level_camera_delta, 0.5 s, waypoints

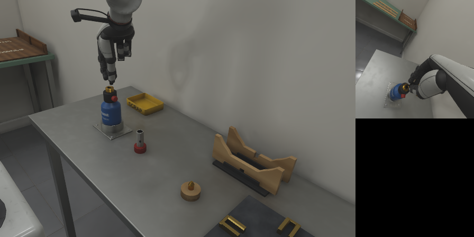R -199 325 830, 0 100 0, -39 0 92, 4, tips 21 54 177, 35 77 178, 8 80 178, -14 60 80, -31 59 73. Base. Camera 525, 3 50 87, 100 -5 0

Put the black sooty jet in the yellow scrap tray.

R550550590500481501496t501510497i499495498m500495497r500501499l501500500 B500501500
